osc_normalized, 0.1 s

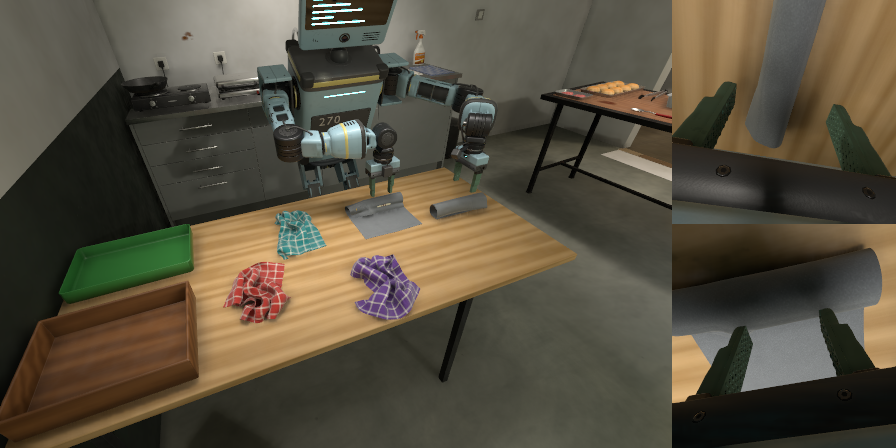R 465 14 80, 1 -1 -100, 1 100 -1, 60. L 585 278 113, -1 -1 -100, -100 0 1, 80. Base. Camera 1370 -480 681, -76 26 -59, 35 94 -4

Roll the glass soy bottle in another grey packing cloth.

[-0.048, 0.000, -0.012, 0.000, 0.000, 0.000, -0.09, 0.000, 0.000, 0.000, 0.000, 0.000, 0.000, -0.45, 0.000, 0.000, 0.000]
